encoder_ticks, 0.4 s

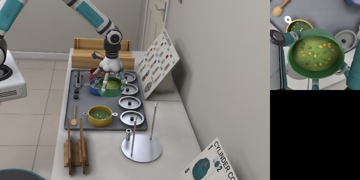R joints 14 24 110 1 46 10, 545 -118 188, 0 1 -100, 91 -42 0, 110, tips 0 -60 147, 112 -37 129, 37 54 148, -37 53 148, -111 -36 130. Torso joints 697. Base. Camera -69 -1286 997, 46 71 -53, 87 -49 9
2207,2318,3299,2054,2572,2167,110,0,-60,147,112,-37,129,37,54,148,-37,53,148,-111,-36,130,697,0,0,2048

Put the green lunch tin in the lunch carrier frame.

2311,2316,3217,2049,2659,1913,95,0,-39,144,114,-37,127,30,41,148,-28,40,148,-113,-36,128,697,0,0,2048
